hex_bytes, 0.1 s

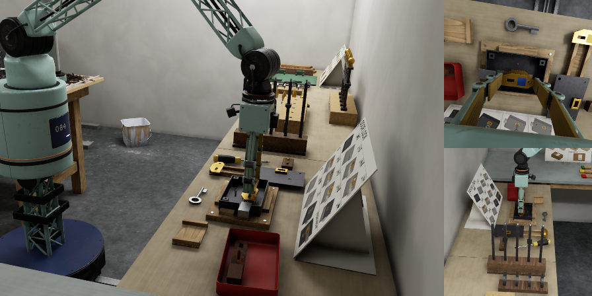R 111 516 1111, 0 100 1, 24 -1 97, 90. Base. Camera 1362, 1 35 93, 100 -4 0

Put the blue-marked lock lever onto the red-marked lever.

8008038098008008008DF800800800
